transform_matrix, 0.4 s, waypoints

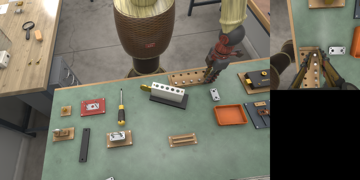R 495 238 36, -1 0 -100, 100 -3 0, 24. Base. Camera 902 -130 753, -50 0 -87, 15 98 -9
matrix: 0.031 1.000 -0.005 0.495 1.000 -0.031 -0.005 0.238 -0.005 -0.005 -1.000 0.036; gripper: 0.024
base: 0.000 0.000 0.000

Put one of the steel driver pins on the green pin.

matrix: 0.031 1.000 -0.005 0.496 1.000 -0.031 -0.005 0.238 -0.005 -0.005 -1.000 0.036; gripper: 0.000
